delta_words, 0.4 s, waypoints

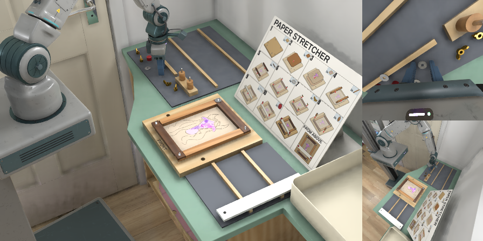R -140 1047 1539, -1 100 0, -5 0 -100, 32. Base. Camera 1065, -4 64 76, 100 7 0

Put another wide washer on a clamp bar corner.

R right 0 close 15 B500500500
